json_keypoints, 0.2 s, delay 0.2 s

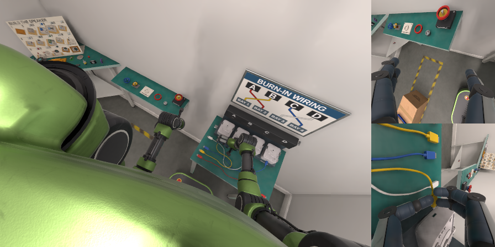R 469 -22 49, 5 77 -64, 0 64 77, 1, tips 0 -8 125, 12 9 131, -12 12 131. L 416 291 181, 37 51 -77, 19 -86 -48, 126, tips 0 75 145, 12 -74 147, -12 -74 147. Base. Camera 87 28 998, 38 20 -90, 46 -89 0
{"right": {"points": [462.0, -113.5, 125.9, 468.5, -28.4, 41.0, 468.6, -14.9, 57.1], "thumb": [0.0, -7.7, 125.0], "index": [11.5, 9.1, 130.5], "middle": [-11.5, 11.7, 131.3]}, "left": {"points": [371.3, 229.1, 273.7, 430.2, 228.1, 146.2, 402.3, 353.4, 216.0], "thumb": [0.0, 75.2, 145.4], "index": [11.5, -74.0, 146.6], "middle": [-11.5, -74.0, 146.6]}, "base": [0.0, 0.0, 0.000]}

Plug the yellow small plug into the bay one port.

{"right": {"points": [474.7, -114.9, 128.4, 483.8, -30.8, 42.7, 484.5, -17.8, 57.9], "thumb": [0.0, 3.3, 118.0], "index": [11.5, -2.2, 123.8], "middle": [-11.5, -0.6, 124.0]}, "left": {"points": [371.1, 229.1, 273.8, 430.1, 228.1, 146.3, 402.1, 353.4, 216.1], "index": [11.5, -74.1, 146.5], "middle": [-11.5, -74.1, 146.5]}}
